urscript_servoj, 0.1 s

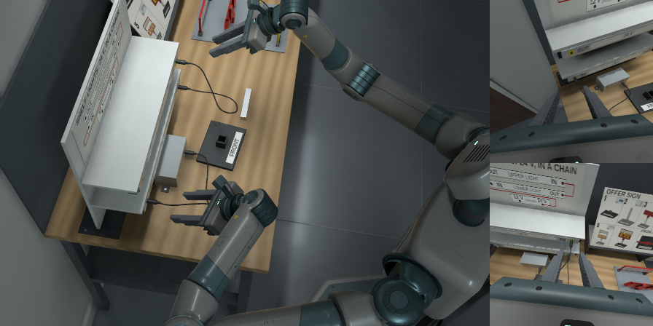R joints 68 16 -26 89 -137 93 8, 827 -118 1170, 67 36 -65, 48 -88 0, 38. L joints 90 53 -90 137 40 -96 -85, 618 276 1052, 75 18 -64, 24 -97 0, 60. Torso joints 705. Base. Camera 149 732 2371, 28 -43 -86, -79 -61 5
servoj([1.1790, 0.2763, -0.4465, 1.5619, -2.3952, 1.6213, 0.1435]) # right
rq_move(178) # right
servoj([1.5688, 0.9180, -1.5720, 2.3948, 0.6937, -1.6822, -1.4777]) # left
rq_move(135) # left
set_torso([0.705])
set_base([0.000, 0.000, 0.0000])

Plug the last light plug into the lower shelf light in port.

halt
